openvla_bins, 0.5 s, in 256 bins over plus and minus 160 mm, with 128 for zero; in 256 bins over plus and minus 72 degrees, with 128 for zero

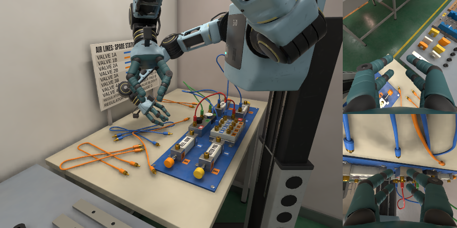R -33 23 975, 79 60 13, 16 -40 90, 27, tips 19 -21 131, 19 21 131, -19 22 131, -19 -21 131. L -48 -48 503, 13 95 -27, -98 9 -16, 26, tips 19 21 131, 19 -21 131, -19 -21 131, -19 21 131. Base. Camera 495, -2 -92 -40

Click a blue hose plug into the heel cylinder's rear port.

134 148 133 128 127 127 45 128 129 128 128 127 128 128 127 128 128 129 128 128 128 128 128 128 128 59 128 128 128 128 128 128 128 128 128 128 128 128 128 128 128
